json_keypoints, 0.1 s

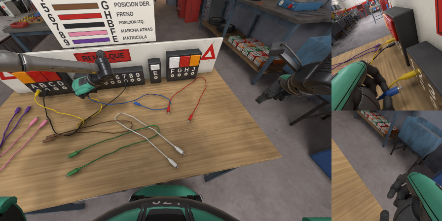R 430 -345 141, 20 16 -97, 64 -77 0, 13, tips 17 27 106, 17 67 107, 6 44 74, -9 40 66, -21 39 59. L 549 378 48, 25 27 -93, 25 -94 -21, 2, tips 18 -34 106, 19 -56 108, 6 -46 62, -10 -43 55, -22 -42 50. Base. Head 0 46. Camera 127 0 451, 61 0 -79, 0 -100 0
{"right": {"points": [405.8, -364.8, 256.5, 419.2, -332.8, 140.5, 440.4, -358.2, 140.6], "thumb": [17.1, 27.3, 106.4], "index": [17.4, 67.0, 107.4], "middle": [6.4, 43.8, 74.0], "ring": [-9.5, 40.0, 65.8], "little": [-21.0, 38.8, 59.5]}, "left": {"points": [518.2, 345.1, 159.3, 551.5, 367.7, 45.8, 546.0, 388.1, 50.3], "thumb": [18.0, -34.2, 106.3], "index": [19.1, -55.8, 107.6], "middle": [6.4, -45.8, 62.3], "ring": [-10.1, -43.5, 54.9], "little": [-22.0, -42.5, 50.0]}, "base": [0.0, 0.0, 0.000], "head": [0.000, 0.799]}

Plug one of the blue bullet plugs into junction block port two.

{"right": {"points": [406.3, -364.8, 256.6, 419.7, -332.8, 140.5, 440.7, -358.0, 140.7], "index": [17.6, 67.3, 107.2], "middle": [6.4, 43.9, 73.7], "little": [-21.2, 39.2, 59.2]}, "left": {"points": [539.9, 350.0, 151.6, 566.1, 372.4, 36.2, 561.3, 391.4, 40.6], "thumb": [19.1, -43.0, 102.4], "index": [21.0, -46.7, 102.4], "middle": [6.4, -45.7, 62.3], "ring": [-10.3, -43.4, 54.9], "little": [-21.6, -42.5, 50.0]}, "base": [0.2, 0.0, 0.000]}
